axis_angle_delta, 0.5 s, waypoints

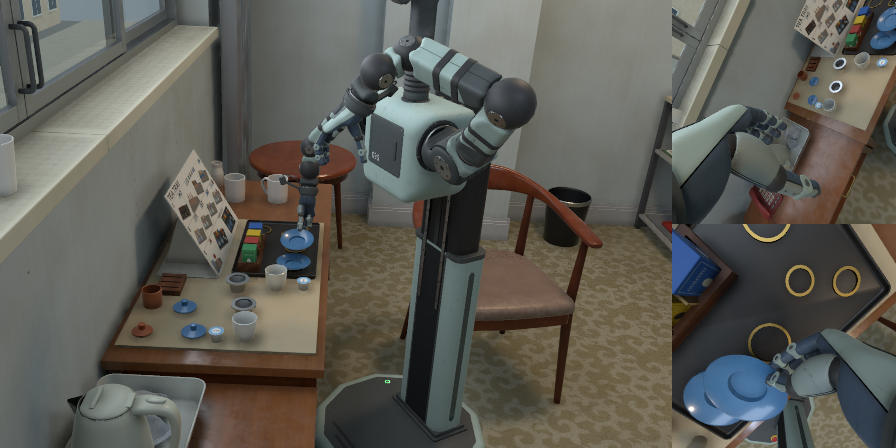R 105 -494 709, 48 68 -56, -33 -45 -83, 0, tips 14 34 105, 21 44 105, 5 44 105, -9 36 47. L 332 157 1201, -12 13 -98, -64 75 18, 70, tips 13 2 105, 17 -81 105, 3 -81 105, -11 -81 102. Base. Camera 1013 1326 1678, -45 -79 -42, -88 48 4

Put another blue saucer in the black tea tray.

right position: -2.0 -3.5 -3.1; rotation: 0.07 -0.09 -0.99 8.2; thumb: 0.2 2.4 -1.1; index: -0.4 -1.1 -0.4; middle: -0.1 -1.0 -0.6; ring: 0.0 0.0 0.0
left position: 0.0 0.0 0.0; gripper: 7.1; thumb: 0.0 0.1 0.0; index: 0.0 0.0 0.0; middle: 0.0 0.0 0.0; ring: 0.0 0.0 0.0
base: 0.0 0.0 0.0
